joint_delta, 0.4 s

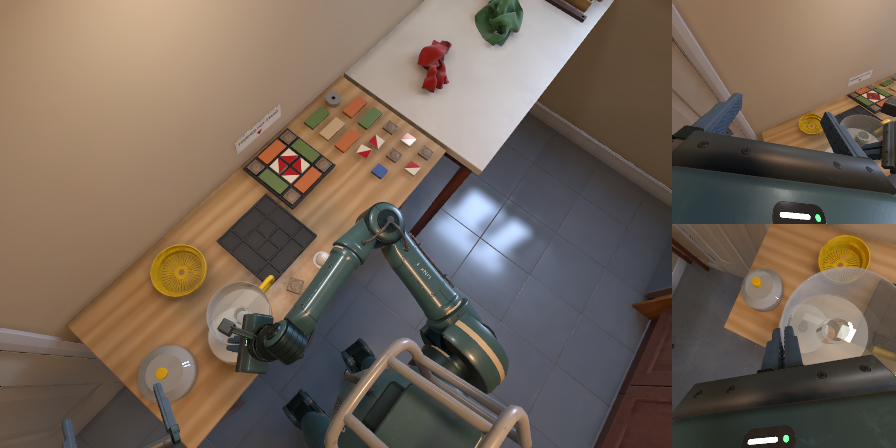R joints 103 4 -83 108 -105 76 63, 374 147 248, 39 41 -82, 72 -70 0, 4. L joints 11 83 48 137 -97 74 15, 374 319 469, 96 -17 -24, -25 -89 -38, 110. Torso joints 410. Base. Camera 235 83 1144, 22 -31 -93, -65 -76 9

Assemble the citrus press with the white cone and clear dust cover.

R478428466440458480517496 L500502500500500499501500 B500500500
